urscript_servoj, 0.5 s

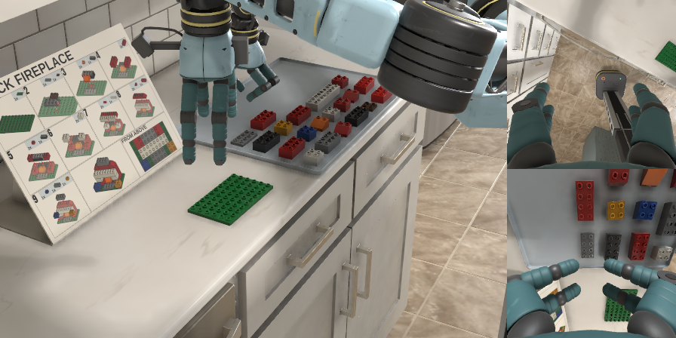R joints 87 66 -108 92 -92 70 51, 474 -376 1019, 0 1 -100, -90 43 1, 27, tips 19 -22 109, 19 22 109, -19 22 109, -19 -22 109. L joints 125 61 -109 103 109 -98 130, 452 290 1274, 0 0 -100, 0 -100 0, 112, tips 19 66 131, 19 -66 131, -19 -66 131, -19 66 131. Torso joints 874. Base. Camera 315 1206 1726, 8 -87 -48, -100 -8 -1
servoj([1.5181, 1.1606, -1.8762, 1.6022, -1.5973, 1.2160, 0.8890]) # right
rq_move(192) # right
set_thumb([0.019, -0.022, 0.109]) # right
set_index([0.019, 0.022, 0.109]) # right
set_middle([-0.019, 0.022, 0.109]) # right
set_ring([-0.019, -0.022, 0.109]) # right
servoj([2.1854, 1.0670, -1.9083, 1.7945, 1.8971, -1.7090, 2.2733]) # left
rq_move(0) # left
set_thumb([0.019, 0.066, 0.131]) # left
set_index([0.019, -0.066, 0.131]) # left
set_middle([-0.019, -0.066, 0.131]) # left
set_ring([-0.019, 0.066, 0.131]) # left
set_torso([0.874])
set_base([0.000, 0.000, 0.0000])

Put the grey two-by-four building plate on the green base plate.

servoj([1.4423, 1.1159, -1.8914, 1.5290, -1.6177, 1.1281, 0.8811]) # right
rq_move(193) # right
set_thumb([0.019, -0.021, 0.108]) # right
servoj([2.1859, 1.0676, -1.9082, 1.7957, 1.8974, -1.7095, 2.2739]) # left
set_base([0.000, 0.000, -0.0001])
